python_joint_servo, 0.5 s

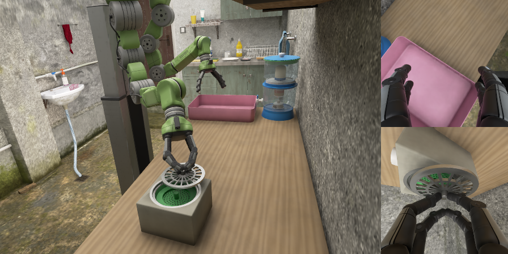R joints 44 -8 34 82 6 -78 -47, 436 -625 155, 31 -64 -71, 90 44 0, 7, tips 19 -11 146, 18 12 146, -18 6 146, -18 -4 146. L joints 12 -35 34 127 144 149 152, 343 151 188, 24 -35 -91, -85 -53 -2, 126, tips 18 74 147, 18 -74 147, -18 -74 147, -18 74 147. Torso joints 788. Base. Camera 659 -1187 529, -30 87 -38, 95 29 -7
right.servo_j([0.766, -0.138, 0.597, 1.430, 0.112, -1.356, -0.817])
right.gripper.move(0.007)
right.move_thumb(0.019, -0.011, 0.146)
right.move_index(0.018, 0.012, 0.146)
right.move_middle(-0.018, 0.006, 0.146)
right.move_ring(-0.018, -0.004, 0.146)
left.servo_j([0.206, -0.608, 0.585, 2.217, 2.517, 2.600, 2.647])
left.gripper.move(0.126)
left.move_thumb(0.018, 0.074, 0.147)
left.move_index(0.018, -0.074, 0.147)
left.move_middle(-0.018, -0.074, 0.147)
left.move_ring(-0.018, 0.074, 0.147)
torso.move(0.788)
base.move(0.000, 0.000, 0.000)

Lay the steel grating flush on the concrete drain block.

right.servo_j([0.854, -0.055, 0.578, 1.351, 0.155, -1.310, -0.917])
right.gripper.move(0.000)
right.move_thumb(0.019, 0.006, 0.137)
right.move_index(0.018, -0.013, 0.133)
right.move_middle(-0.018, -0.017, 0.132)
right.move_ring(-0.018, 0.020, 0.131)
left.servo_j([0.208, -0.609, 0.585, 2.217, 2.517, 2.600, 2.645])
